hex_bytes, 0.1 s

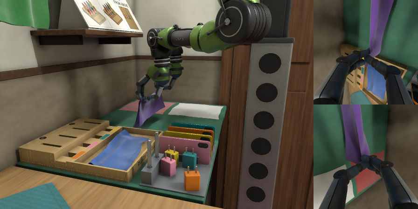R 10 209 1113, -54 82 19, -78 -57 26, 0, tips 0 1 140, 12 -2 145, -12 9 143. L -54 209 926, -54 82 18, 78 57 -26, 0, tips 0 5 142, 12 -2 146, -12 -8 142. Base. Camera 350, 0 25 97, 100 1 0

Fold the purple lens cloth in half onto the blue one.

82D7F4791800800800FFF8008008008008008008008008007C77FB78F800800800FFF800800800800800800800800800800800800
